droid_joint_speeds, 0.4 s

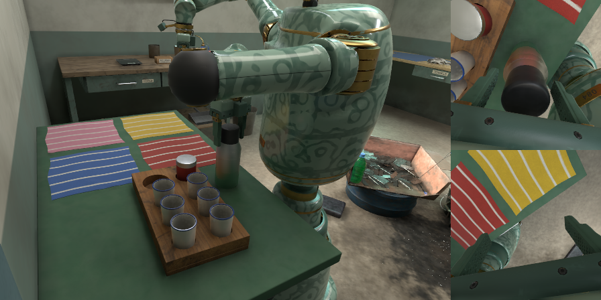R joints -8 122 11 117 -89 81 -173, 405 -389 1062, 5 0 -100, 0 -100 0, 110. L joints 96 21 -97 137 116 -104 95, 267 59 953, -1 1 -100, -81 -58 0, 79. Torso joints 319. Base. Camera 383 805 1297, -13 -88 -45, -99 11 6

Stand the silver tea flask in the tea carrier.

[0.00, 0.00, 0.00, 0.00, 0.00, 0.00, 0.00, 0.00, 0.01, 0.00, 0.00, 0.00, 0.01, 0.00, 0.00, 0.63, 0.000, 0.000, 0.000, 0.000]
